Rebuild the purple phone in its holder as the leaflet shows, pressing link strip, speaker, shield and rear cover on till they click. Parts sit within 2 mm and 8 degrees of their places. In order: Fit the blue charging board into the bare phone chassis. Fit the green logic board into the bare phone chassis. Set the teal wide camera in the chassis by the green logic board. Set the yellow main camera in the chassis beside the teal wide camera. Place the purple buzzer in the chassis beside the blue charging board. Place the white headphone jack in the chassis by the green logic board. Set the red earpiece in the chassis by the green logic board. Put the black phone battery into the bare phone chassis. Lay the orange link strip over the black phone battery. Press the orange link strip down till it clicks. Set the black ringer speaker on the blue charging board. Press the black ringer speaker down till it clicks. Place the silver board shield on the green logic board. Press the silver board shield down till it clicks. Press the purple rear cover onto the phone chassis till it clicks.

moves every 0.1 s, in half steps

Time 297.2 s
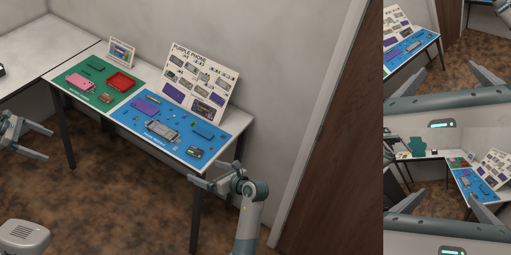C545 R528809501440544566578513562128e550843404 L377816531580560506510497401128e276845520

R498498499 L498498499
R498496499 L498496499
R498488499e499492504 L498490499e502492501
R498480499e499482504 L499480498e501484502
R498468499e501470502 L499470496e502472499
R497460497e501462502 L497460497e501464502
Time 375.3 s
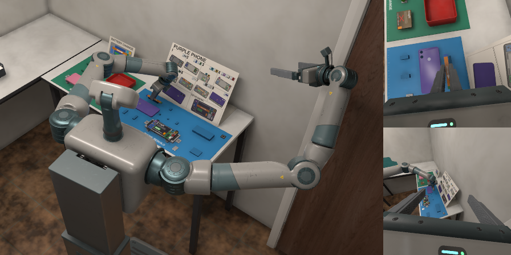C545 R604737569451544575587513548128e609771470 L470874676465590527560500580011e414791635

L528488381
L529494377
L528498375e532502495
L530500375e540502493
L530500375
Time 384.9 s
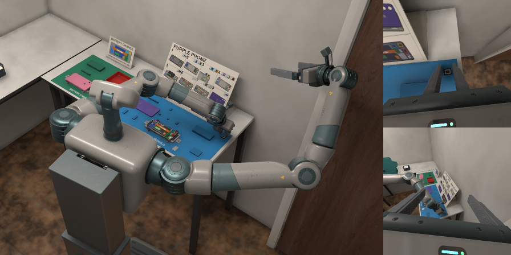C545 R604737569451544575587513548128e609771470 L564881619525589537583500444031e467795610

L496510501
L498508499
hold
hold
hold
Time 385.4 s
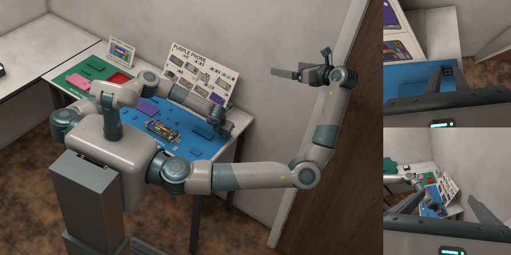C545 R604737569451544575587513548128e609771470 L564882619525589537583500444031e467796610

L496496499500500500489
hold
hold
L498498499
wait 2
L494486500500496500500
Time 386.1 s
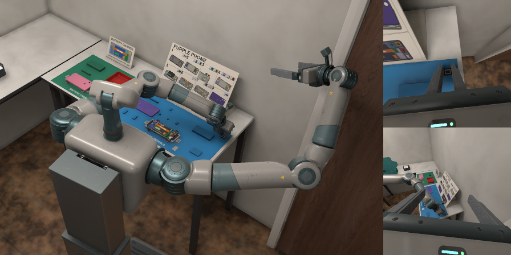C545 R604737569451544575587513548128e609771470 L564882619525589537583500444023e467796610

L484472501500490500500
L456454505500476500500
L425450507500462500500
L396456514500450500500
L377472515500444500500e454472536
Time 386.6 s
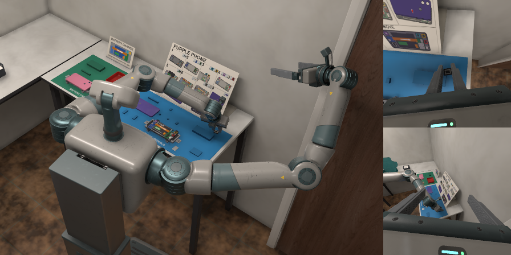C545 R604737569451544575587513548128e609771470 L552874620517589542593499464023e462791614

L369486515501442502500
L365494514501442502500
L365498514499442502500
L365498514499442502500
L364500512499442502500
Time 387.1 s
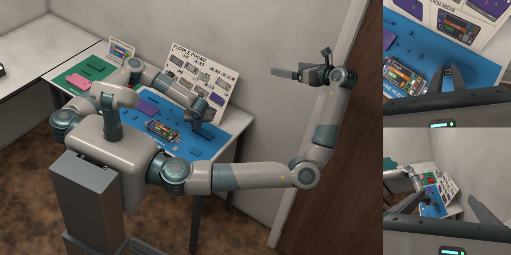C545 R604737569451544575587513548128e609771470 L524873624498589545600499506023e450788623

L364500512501440502500
L364500512501440502500
L364498510501440502500e430504531
L364498510499442502500e425502530
L364498510499442502500
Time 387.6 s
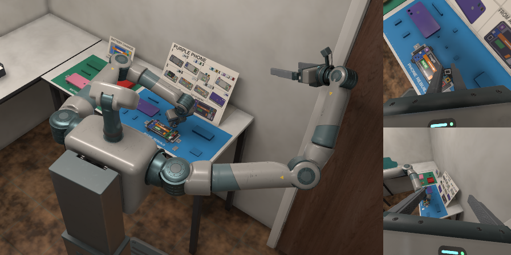C545 R604737569451544575587513548128e609772471 L496873627480589540589499546023e435790630

L365498510499442502500
L367500509501442502500
L381502507500446500500
L398506507500454500500
L428512504500468500500
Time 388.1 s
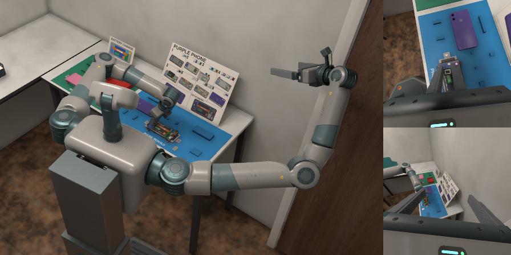C545 R604737569451544575587513548128e609772471 L471874629466590529564499577023e417792635

L457516502501480502500
L479516500
L492514500
L496510499
hold
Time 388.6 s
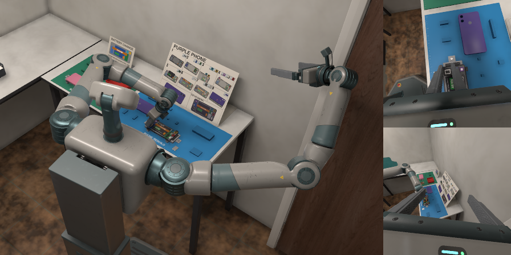C545 R604737569451544575587513548128e609772471 L468877629464589527560500580023e414794635

hold
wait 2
L498500499
L498502499
hold
L498502499
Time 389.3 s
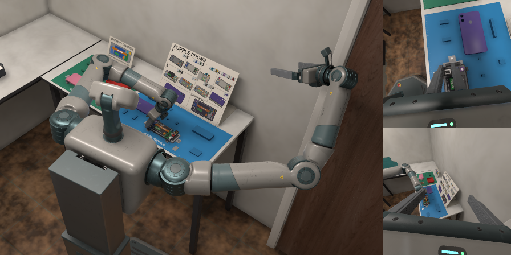C545 R604737569451544575587513548128e609772471 L468877629464589527560500580023e413795635

hold
L498500501499498498510
L498500501499498498504
hold
L498498499500500500500
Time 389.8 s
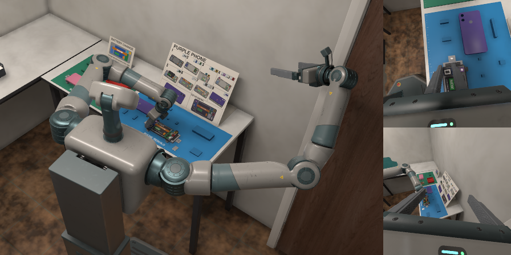C545 R604737569451544575587513548128e609772471 L468878629464589527559500581027e413795635

hold
L498494499
L498492499
L498490499
L499490498
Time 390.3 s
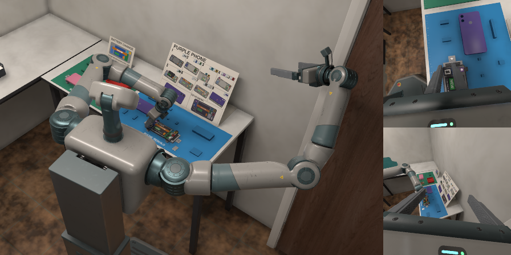C545 R604737569451544575587513548128e609772471 L468877629464589527559500581027e413794635

L499492498
hold
hold
L498498499500500500473
hold
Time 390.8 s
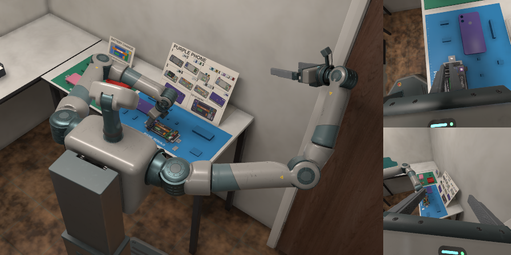C545 R604737569451544575587513548128e609772471 L468876629464589527559500581000e413794635

hold
hold
L498500499
L498506499
L498512499
L498518499
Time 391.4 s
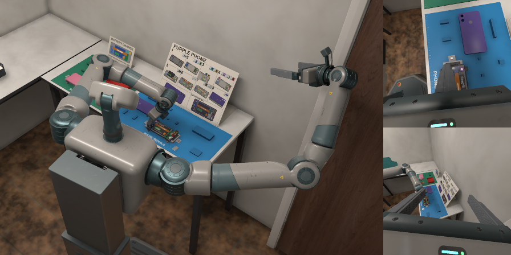C545 R604737569451544575587513548128e609772471 L468877629464589527559500581000e414795635

L498518499
L498522499
L498524499
L498526499
hold
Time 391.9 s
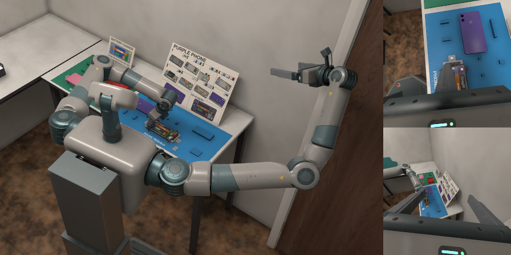C545 R603737568451544575587513548128e609772471 L468878629463589528559499581000e414796635

L498510499
L498496499e498492501
L498494499e494490502
Le496492501
hold
